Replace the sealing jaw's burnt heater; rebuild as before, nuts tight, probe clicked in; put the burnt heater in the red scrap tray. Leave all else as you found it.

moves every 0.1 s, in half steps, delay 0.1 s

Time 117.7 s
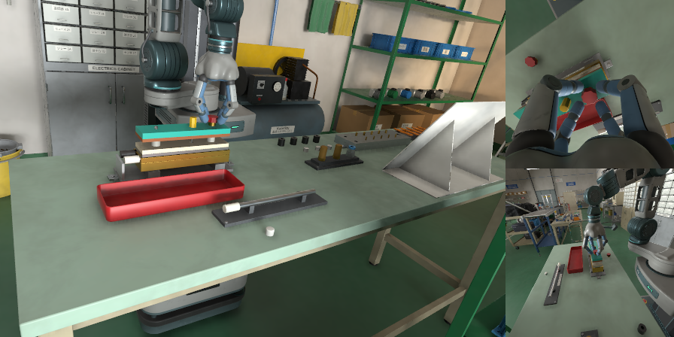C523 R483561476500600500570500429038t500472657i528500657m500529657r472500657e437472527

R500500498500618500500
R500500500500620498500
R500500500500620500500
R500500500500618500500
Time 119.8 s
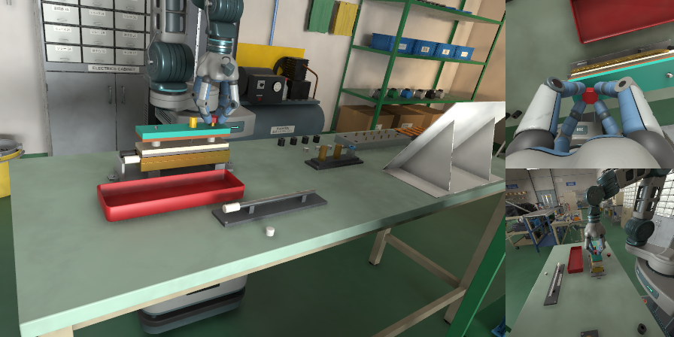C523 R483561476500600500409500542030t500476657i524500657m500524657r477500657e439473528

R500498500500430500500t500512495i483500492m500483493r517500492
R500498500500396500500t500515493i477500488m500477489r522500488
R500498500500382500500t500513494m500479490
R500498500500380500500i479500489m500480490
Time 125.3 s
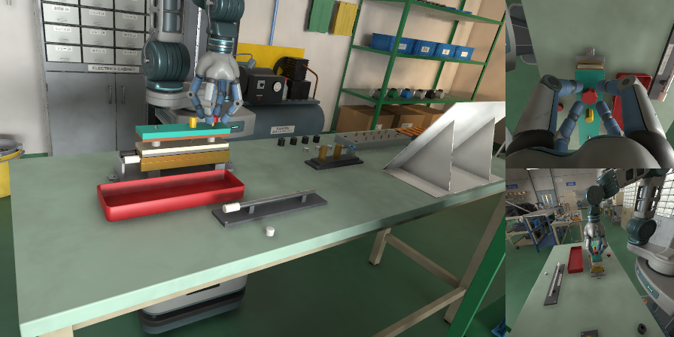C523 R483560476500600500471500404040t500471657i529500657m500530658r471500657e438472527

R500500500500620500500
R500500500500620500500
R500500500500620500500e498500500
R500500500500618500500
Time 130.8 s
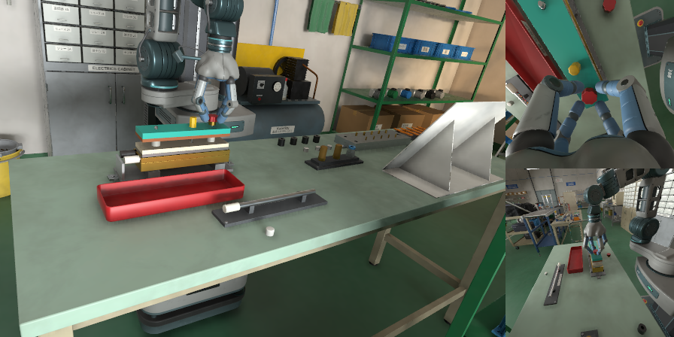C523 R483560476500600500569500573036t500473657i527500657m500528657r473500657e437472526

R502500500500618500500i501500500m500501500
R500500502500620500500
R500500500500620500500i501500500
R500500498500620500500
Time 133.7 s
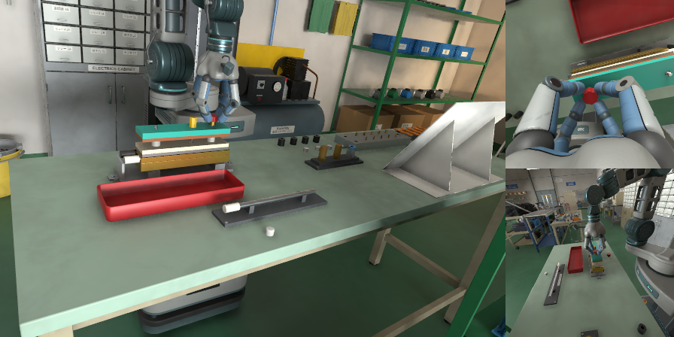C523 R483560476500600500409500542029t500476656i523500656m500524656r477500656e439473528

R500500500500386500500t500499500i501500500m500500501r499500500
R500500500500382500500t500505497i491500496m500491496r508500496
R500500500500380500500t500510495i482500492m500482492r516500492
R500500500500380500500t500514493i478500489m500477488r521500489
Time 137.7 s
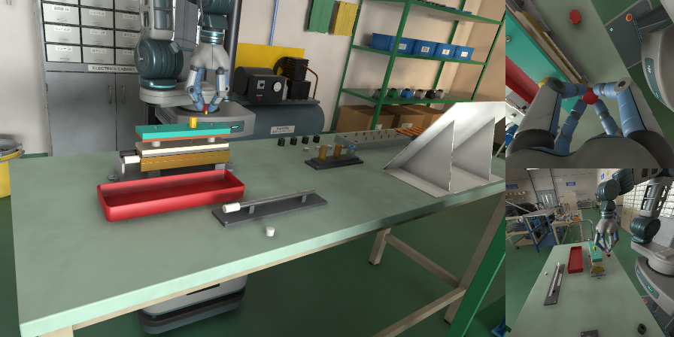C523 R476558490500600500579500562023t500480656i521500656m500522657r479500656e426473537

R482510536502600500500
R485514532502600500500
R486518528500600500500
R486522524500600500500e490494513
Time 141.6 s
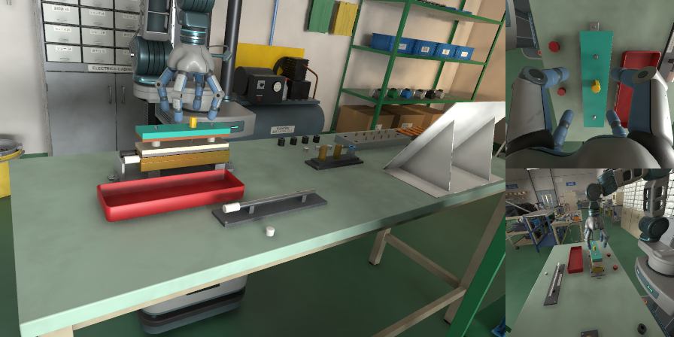C523 R468559468500600501480501402102t500440657i560500658m500560657r440500658e432474529

R500586490
R498574500
R500554502
R500530500
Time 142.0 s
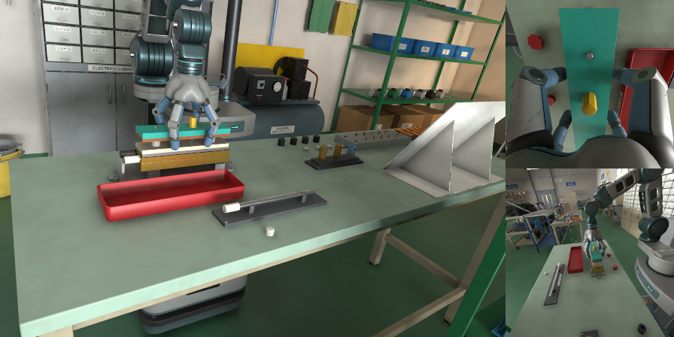C523 R467575465500600500480500402102t500440657i560500658m500560657r440500658e436476521

hold
hold
hold
Rt500512500i488500500m500488500r512500500
hold
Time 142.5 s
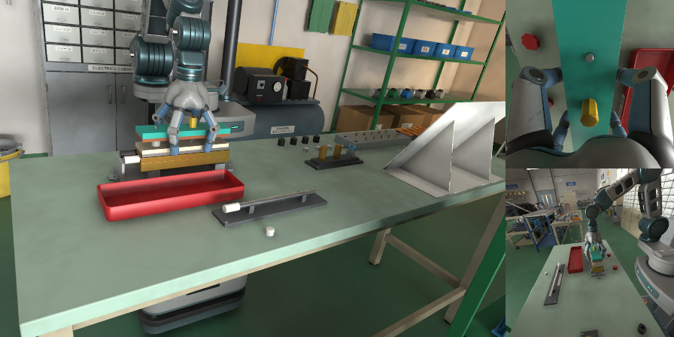C523 R467577465500600500480500402102t500440657i560500658m500560657r440500658e437476520

Rt500512500i488500500m500488500r512500500
Rt500501500i498500500m500497500r502500500
R500500500t500511497i484500496m500484496r517500496
Rt500523493i466500489m500466489r535500489
Rt500531489i454500481m500455481r546500480
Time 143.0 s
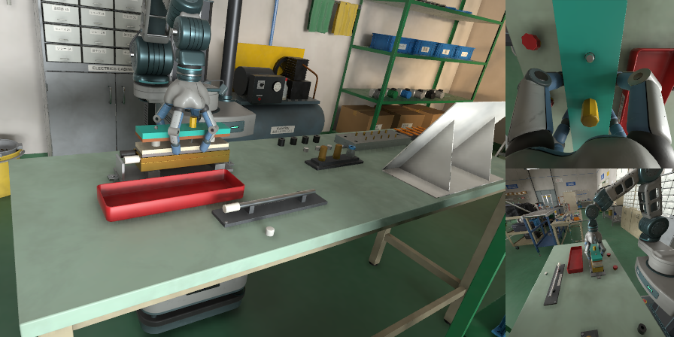C523 R467578465500600500480500402080t500450657i550500657m500550657r450500658e437476520

Ri456500482m500456482r544500481
hold
Rt500528491r543500482
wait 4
R500496498
hold
hold
hold
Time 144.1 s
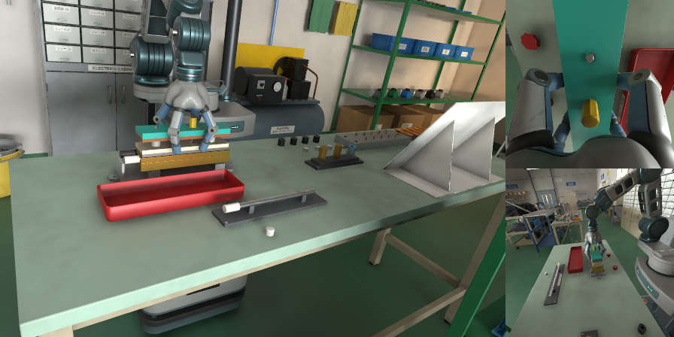C523 R467578465500600500480500402077t500452656i548500657m500548657r452500657e437476520

R502484500
R502468500
R500450500e489498519
R500438500e487498522
R500428500
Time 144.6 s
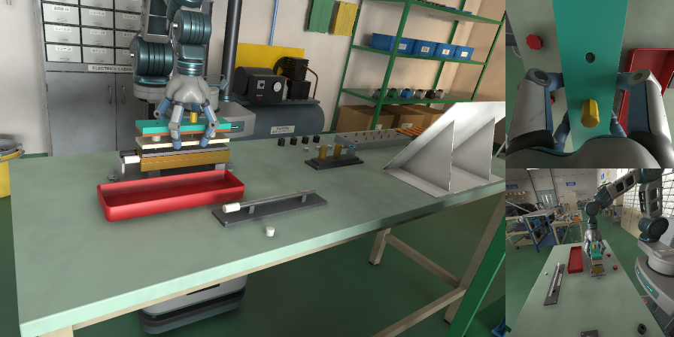C523 R468573465500600500480500402077t500452656i548500657m500548657r452500657e436476522

R499420506
R488440526
R476468551
R465496570
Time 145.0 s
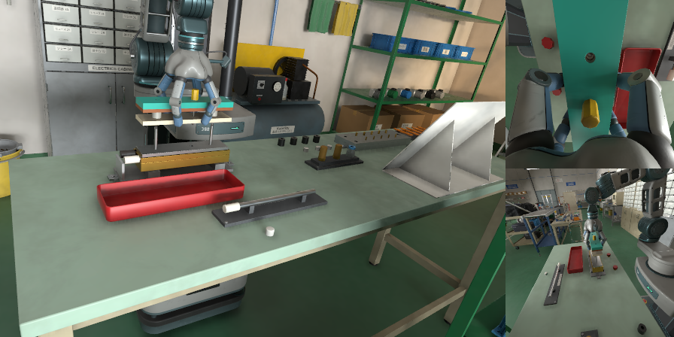C523 R467559467500600500480500402077t500452656i548500657m500548657r452500657e432474528

R462510575
R462520577
R465528574e475494559
R473544559
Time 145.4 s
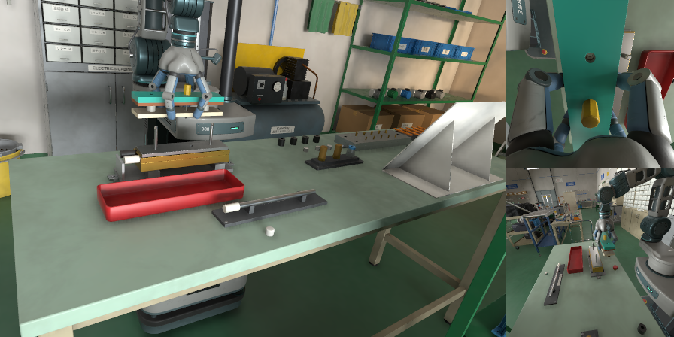C523 R459562482500600499480499402077t500452656i548500657m500548657r452500657e425473541

R481560544
R491572521
R495576507
R498566502
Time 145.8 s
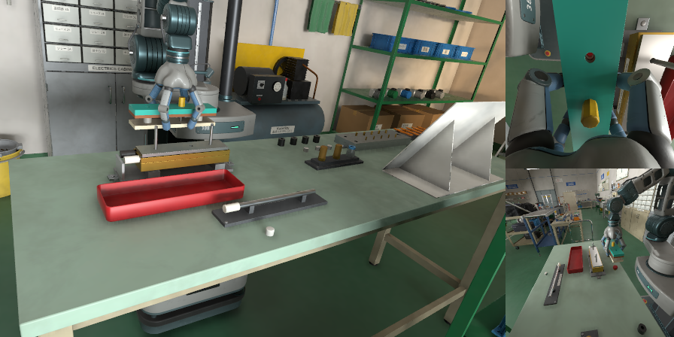C523 R455575491500600500480500402077t500452656i548500657m500548657r452500657e424472545

R500550500
R502534498
R500522500
R500508500
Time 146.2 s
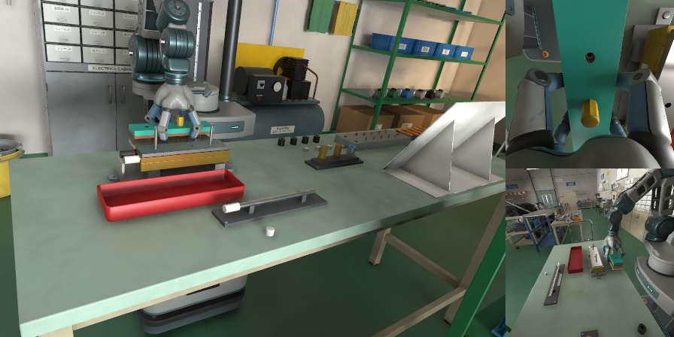C523 R455587491500600500480500402077t500452656i548500657m500548657r452500657e428473538

hold
hold
hold
hold
hold
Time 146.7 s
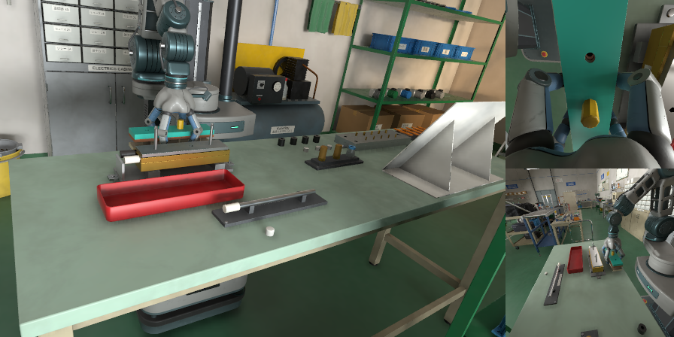C523 R455589491500600500480500402077t500452656i548500657m500548657r452500657e429474537

R498498502
hold
hold
hold
R500496500
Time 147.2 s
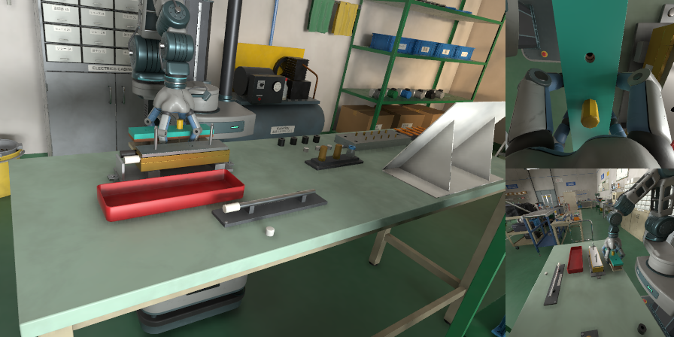C523 R454589492500600500480500402077t500452656i548500657m500548657r452500657e429474537

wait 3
Rt500524493i462500486m501462486r538500486
R502502500t500510498i483500496m500484496r517500496
Rt500499500i501500500m500501500r499500500
R500498500t500497500i503500500m500503500r497500500
R500480500t500496500i504500500m500504500r496500500
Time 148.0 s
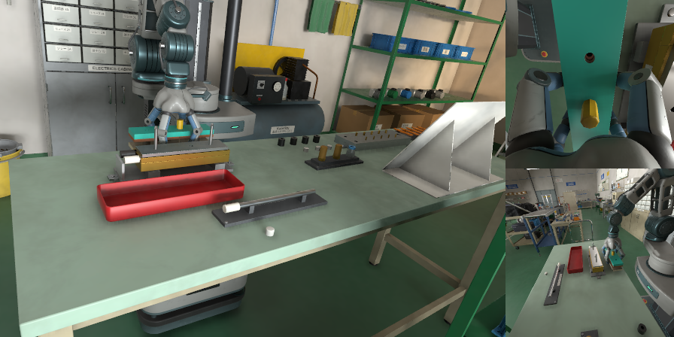C523 R455589492500600500480500402081t500450656i550500657m500550657r450500657e429474537

R500454500t500490500i510500500m500509500r490500500
R500426500t500490501i510500500m500510500r490500500
R502412498t500494501i507500500m500507500r493500500
R511416481i502500500m500503500r498500500
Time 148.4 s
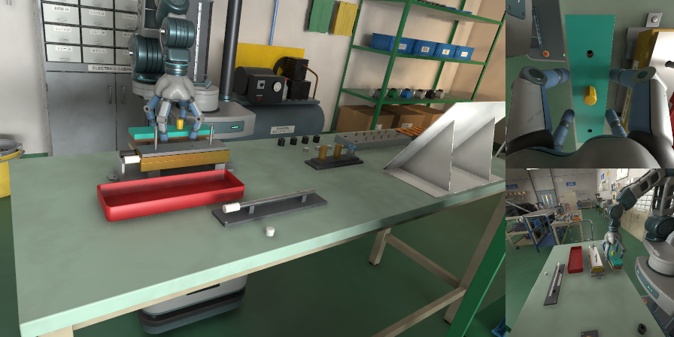C523 R455578491500600500480500402099t500440657i559500657m500559657r441500657e425473542

R520430461
R532460434
R541486419
R544502412
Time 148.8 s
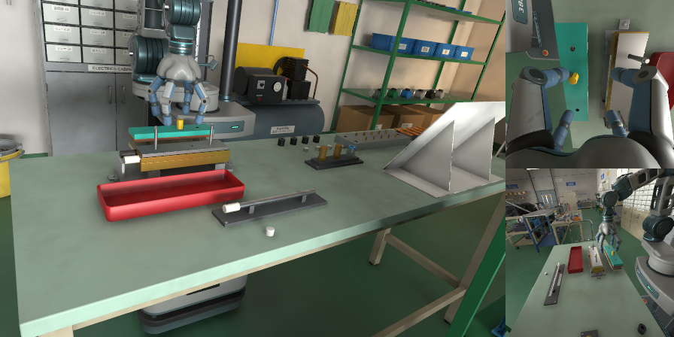C523 R459566482500600500480500402101t500440657i560500657m500560657r440500657e425472542

R541510415
R532528436
R520548461
R509558483
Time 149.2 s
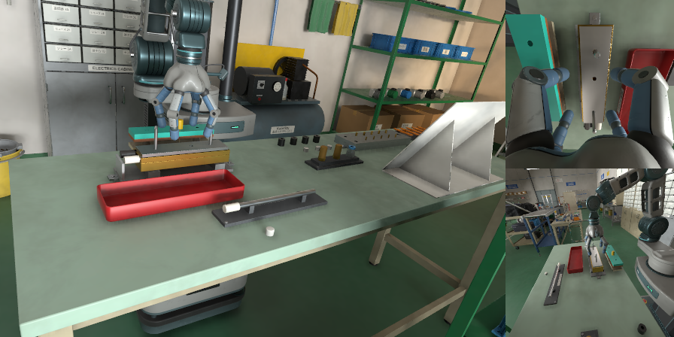C523 R467570467500600501480501402101t500440657i560500657m500560657r440500657e434474525

R503554496
R500534500
hold
hold
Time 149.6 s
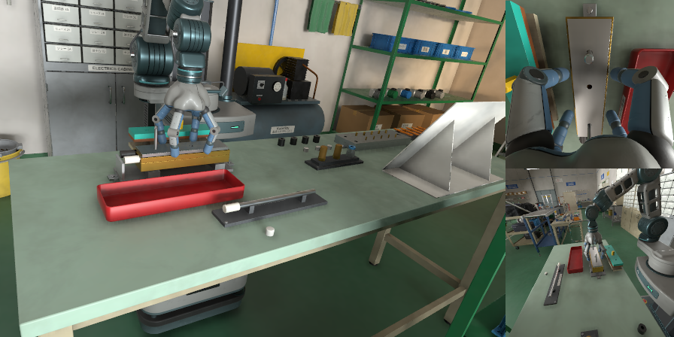C523 R468579465500600500480500402101t500440657i560500657m500560657r440500657e437476519

hold
hold
Rt500506500i494500500m500494500r506500500
Rt500512500i488500500m500488500r512500500
Rt500512500i488500500m500488500r512500500
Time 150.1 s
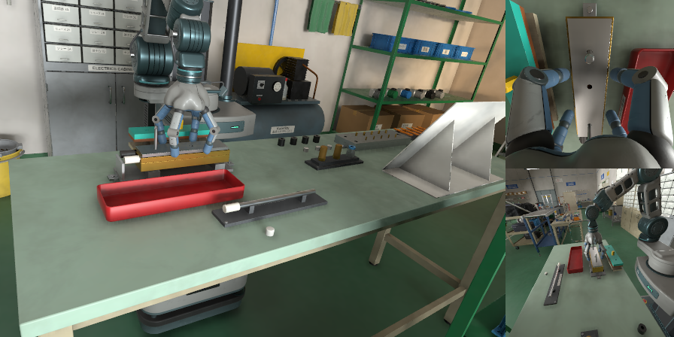C523 R468579465500600500480500402096t500443657i558500657m500558657r443500657e437476519

Rt500512500i488500500m500488500r512500500
Rt500501500i497500500m500497500r501500500
Rt500511497i483500496m500483496r517500496
Rt500523493i466500489m500466489r534500489
Rt500532489i454500481m500455482r546500481
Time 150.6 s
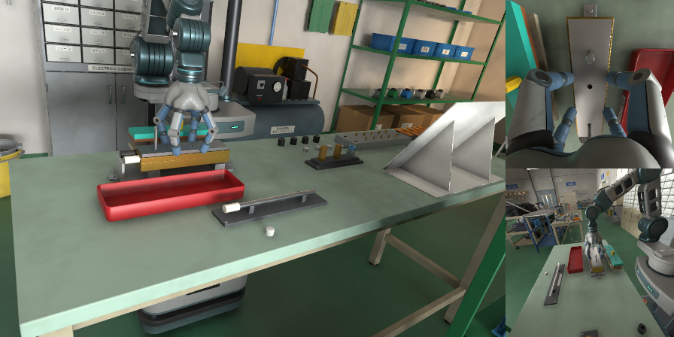C523 R468578465500600500480500402080t500451658i550500657m500549657r450500657e437476519

Rt500529490
Ri460500483m500461483r541500482
Rt500528490i459500482m500460482r542500481
Rm500459482
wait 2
R500494502e495506505
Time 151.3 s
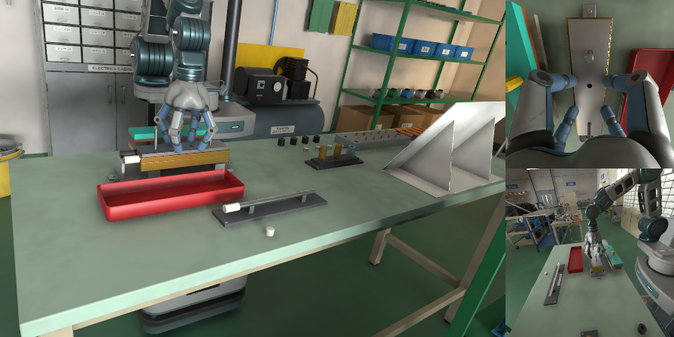C523 R468578465500600499480499402067t500456656i543500656m500542656r456500656e437476520

R500480502e495504509
R500460500e492496513
R500442498e489490517
R500428500e489490521
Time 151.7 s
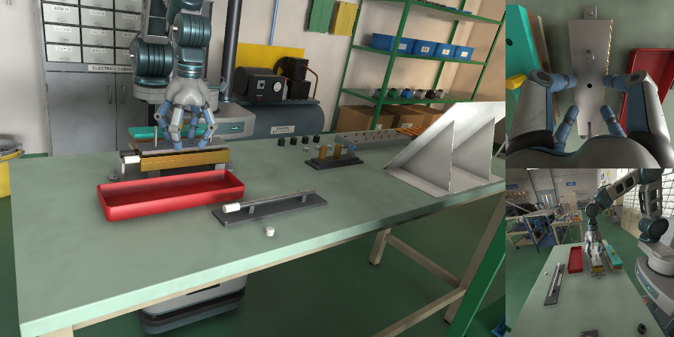C523 R468574465500600500480500402067t500457656i543500657m500542657r456500656e436476521

R502420500e489490521
R510422502e494492515
R524432504e499494508
R551456508e513498496
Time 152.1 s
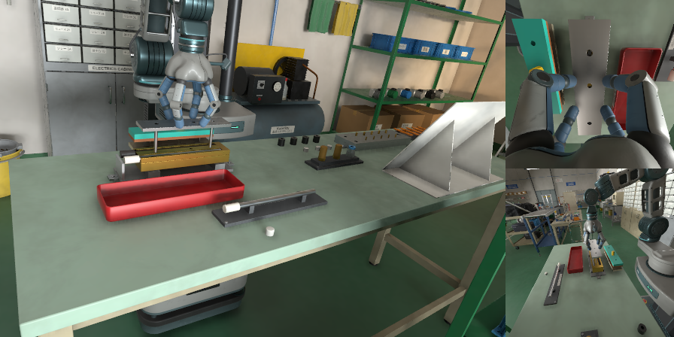C523 R468560465500600500480500402067t500457656i542500657m500542657r456500656e434474526

R577482512e527504484
R591500514
R593506514
R595510516
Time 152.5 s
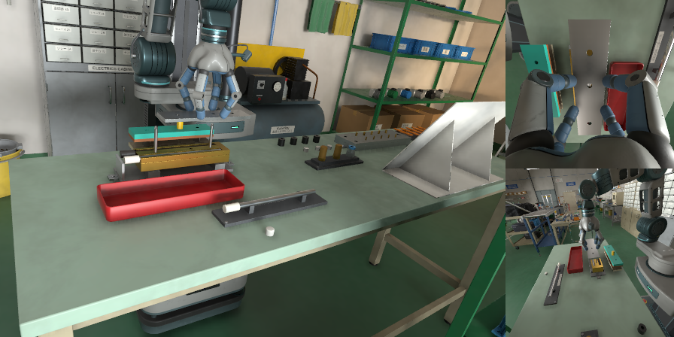C523 R482555467500600500480500402067t500457656i542500657m500542657r457500656e438475523

R597514517
R597516517
R595516514
R595516514
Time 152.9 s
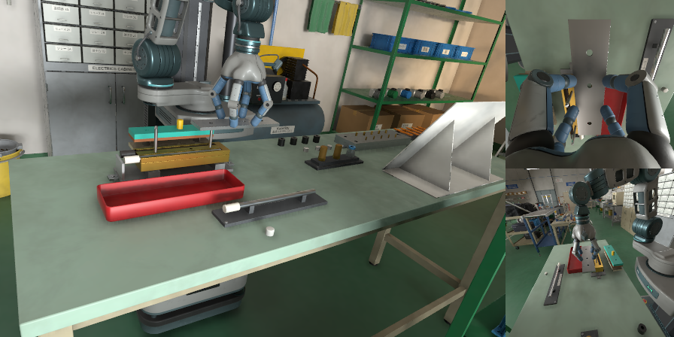C523 R502559471500600500480500402067t500457656i542500657m500542657r457500656e449476517

R595516514
R593522516
R587530513
R567548510
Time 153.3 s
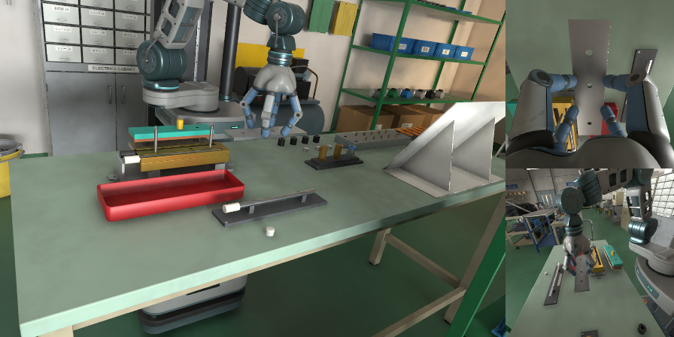C523 R522563474500600500480500402067t500457656i542500657m500542657r457500656e463480511

R545566507e547530485
R521578505e532530489
R506580503e522528491
R498572500
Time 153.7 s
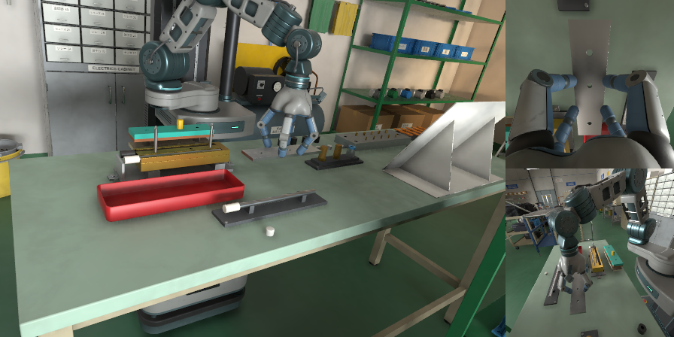C523 R533577475500600500480500402067t500457656i542500657m500542657r457500656e474486507

R496558499
R496540499
R498526500
R498510502
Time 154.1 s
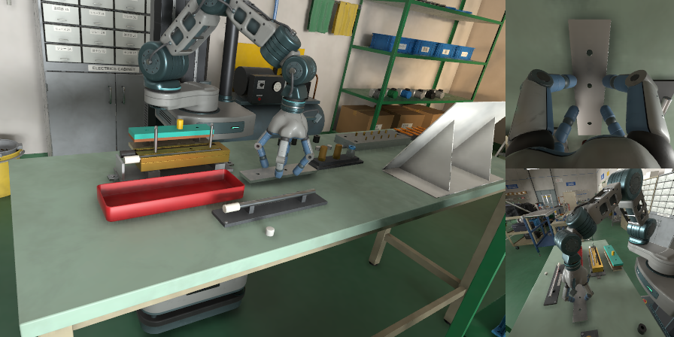C523 R533591475500600500480500402067t500457656i542500657m500542657r457500656e478490505

hold
hold
hold
R500502500t500525492i463500484m500463484r538500484
Rt500509498i483500495m500483495r518500495
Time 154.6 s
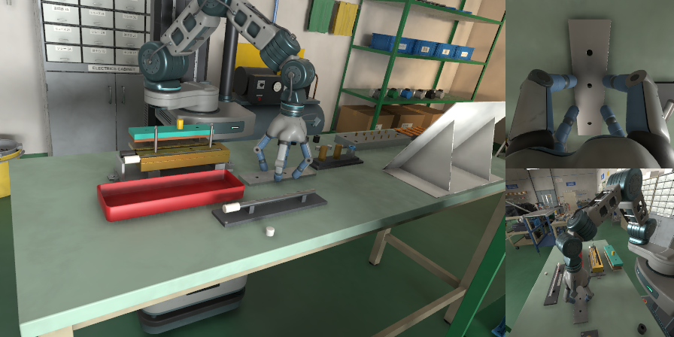C523 R533593475500600500480500402067t500457656i542500657m500542657r457500656e478490505

Rt500491501i508500500m500508500r493500500
R500498500t500484501i517500501m500517501r484500501
R500484500t500481501i520500501m500520501r481500501
R500464500t500488501i515500501m500515501r485500501
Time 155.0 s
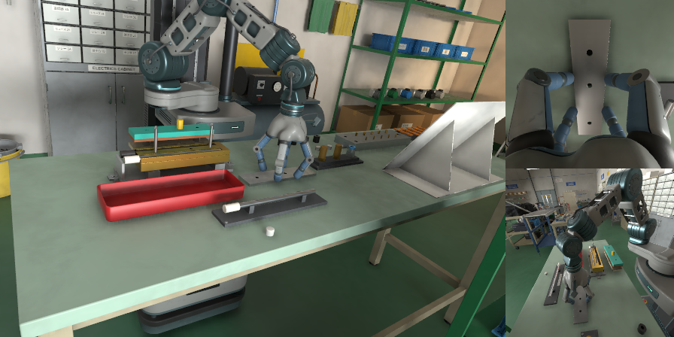C523 R533592475500600500480500402086t500446657i551500657m500551657r449500657e478490505

R498442500t500497500i506500500m500506500r495500500
R498426500i501500500m500501500
R500420500t500502500i499500500m500499500
R500426500r501500500
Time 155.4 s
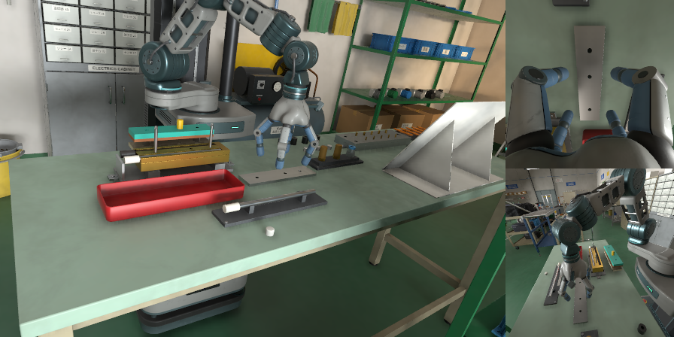C523 R533579475500600500480500402102t500440657i561500658m500561658r440500657e475486507

R500454500
hold
hold
hold
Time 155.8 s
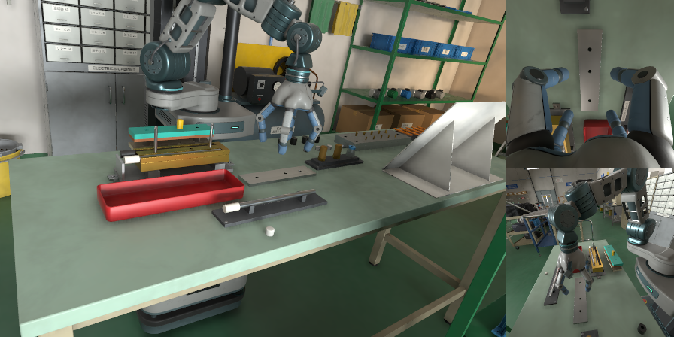C523 R533571475500600500480500402100t500441657i560500658m500560658r440500657e472483508

hold
Rt500498500i503500500m500501500r497500501
Rt500490502i514500500m500510502r486500501
Rt500479502i538500496m500522502r462500496
Rt500472500i551500488m500529500r453500490
Rt500479499i546500484m500525498r457500486
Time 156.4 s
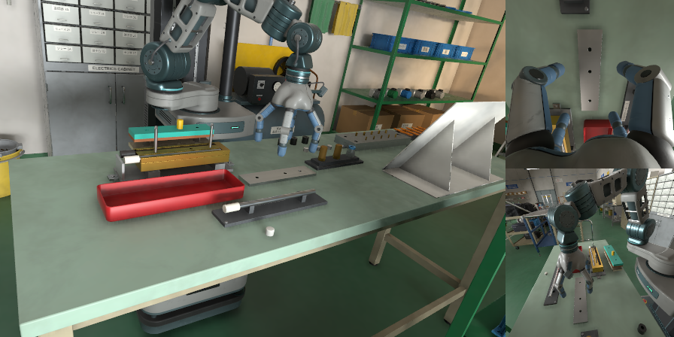C523 R533571475500600500480500402128t500426660i582500658m500573660r419500658e472484508

Rt500485498i529500485r471500486
Ri514500491r484500490
Rt500497499i507500495r491500494
Ri504500497r493500494
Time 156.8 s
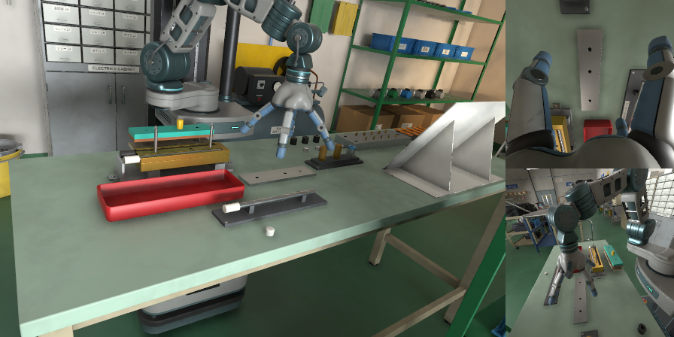C523 R533571475500600500480500402161t500406658i619500642m500593658r382500643e472484508

R492496499500494500500t500512500i504500497m500488500
R475488494500484500500t500512500r497500497
R457480491500474500500t500511500m500489500
R447476490500468500500t500511499m500490499
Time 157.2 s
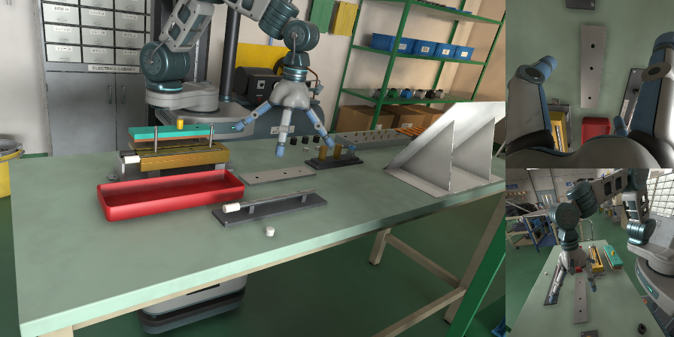C523 R529570475500600500487500401147t500417658i624500638m500583658r377500639e470483508

R443476489500464500500t500511500m500489500
R441476489500464500500t500511500m500489500
R441474489500464500500t500512500m500489500
R443474489500466502500t500512500m500489500
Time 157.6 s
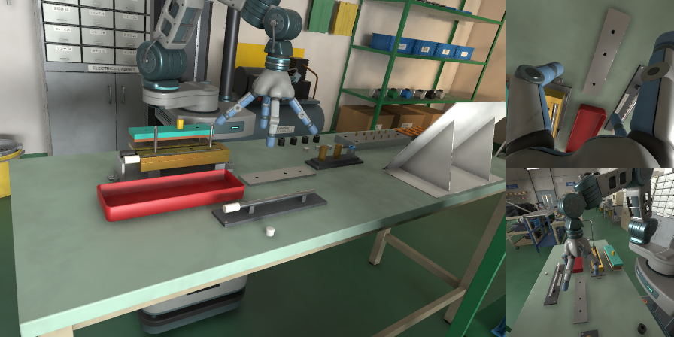C523 R517565472501600500513500401123t500430658i624500638m500571658r376500638e461479511

R441474489500466502500t500512500m500489500
R435476488500464500500t500512500m500489500
R427476487498464498500t500512500m500489500
R416476483497466495500t500512500m500488500
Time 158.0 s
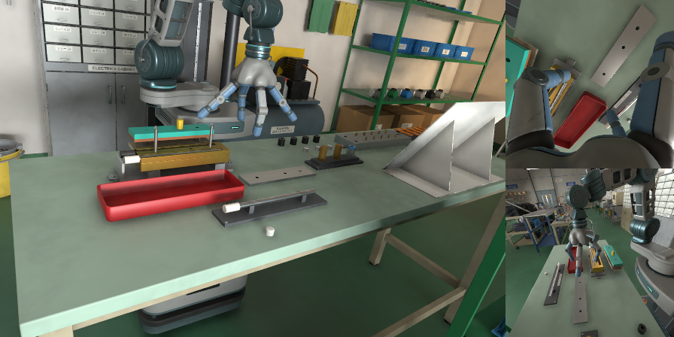C523 R504560470501600499539499408095t500445658i624500638m500559658r376500638e452477515

R404480481493472491500t500512500m500488500
R396486482492480487500t500512500m500488500
R392492482491488482500t500513500m500487500
R392496482489494480500t500513500m500487500
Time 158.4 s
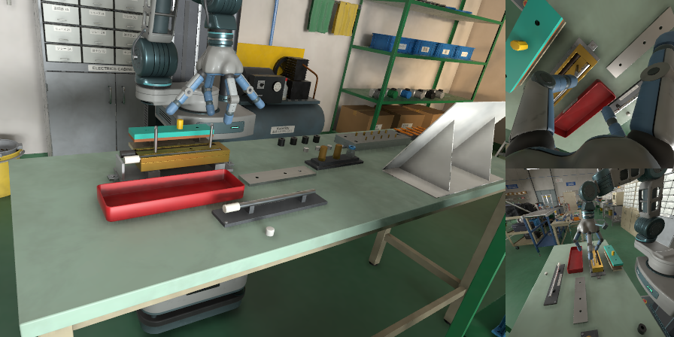C523 R484556466509599495554491417067t500460658i624500638m500546658r376500638e438474524

R392500482489498480500t500513500m500487500
R392500482489498478500t500511500m500487500
R392504482489498478500t500506500m500487500
R392508482487498480500t500504499m500493498
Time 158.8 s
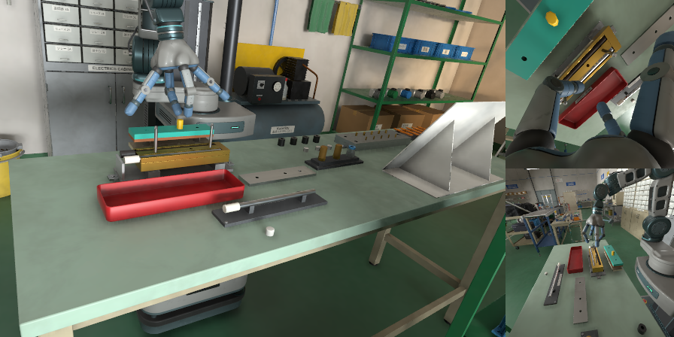C523 R462556462525596488554475420037t500475658i624500638m500530658r376500638e426473534

R397516482489498482500t500516493i498500502m500478490r502500502e461510504
R408526482492498485500t500504498i499500500m500493497r500500499e459516490
R415536485492498487500t500509496i497500502m500484493r502500502
R422542484492498487500t500492504i501500499m500507505r499500499
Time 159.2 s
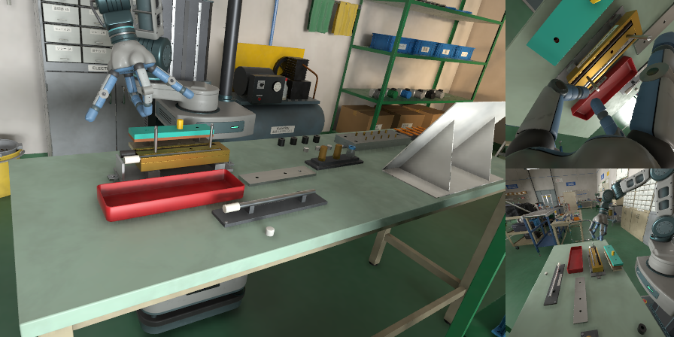C523 R442560458537591481552463423012t500485654i623500639m500515653r377500639e418475536

R438548482494500489500
R466558483497500493500
R496562483498500498500m500505502
R517558484
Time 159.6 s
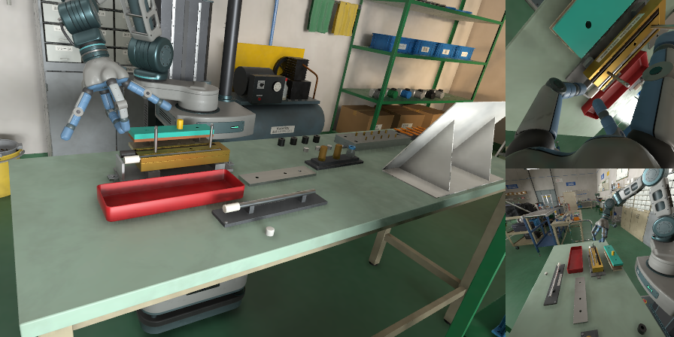C523 R431571455544587478550457425024t500478657i624500638m500521657r376500638e411479529

R522548487
R520536491
R515526494
R513522496
